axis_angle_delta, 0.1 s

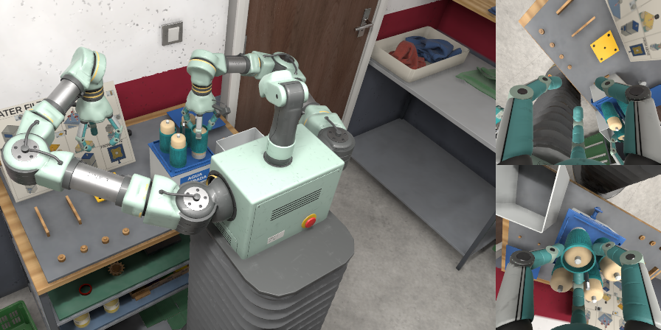R 435 -36 1080, 0 0 -100, 8 100 0, 48, tips 0 -32 146, 28 16 146, -27 16 146. L 444 285 1156, 0 0 -100, 100 -9 0, 59, tips 0 38 147, 33 -18 146, -33 -19 146. Base. Camera -577 597 2065, 56 -47 -68, -56 -82 11

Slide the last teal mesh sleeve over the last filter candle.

right position: 0.0 0.0 -2.6; gripper: 3.3; thumb: 0.0 0.7 -0.2; index: -1.1 -0.7 -0.3; middle: 1.0 -0.5 -0.4
left position: 0.0 0.0 0.0; thumb: 0.0 0.0 0.0; index: 0.0 0.0 0.0; middle: 0.1 0.1 0.0
base: 0.0 0.0 0.0
